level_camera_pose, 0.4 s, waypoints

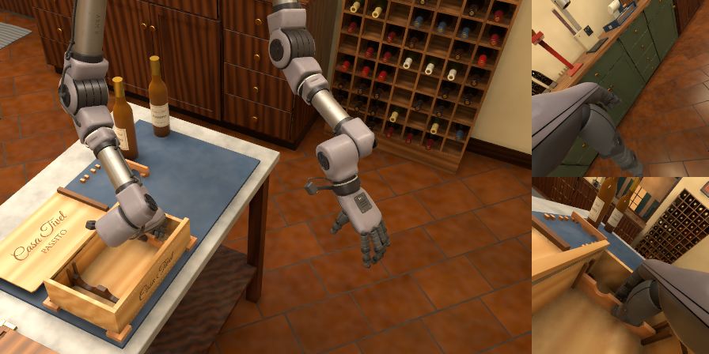R -257 1067 930, 4 99 17, 30 -17 94, 3, tips 15 35 124, 21 53 126, 5 53 124, -11 50 122, -28 49 109. L 245 955 817, 0 100 0, -64 0 77, 96, tips 15 12 123, 26 -105 124, 5 -106 125, -16 -106 122, -40 -102 103. Base. Camera 1115, 3 68 74, 100 -5 0
R436767482504599517530483594003t500500500i500500500m500500500r500500500l500500500 L561739454500600500436500577096t500500500i500500500m500500500r500500500l500500500 B500500500

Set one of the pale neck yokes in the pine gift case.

R436766482505598518530481594005t500499500i500501500m500501500r500501500l500501500
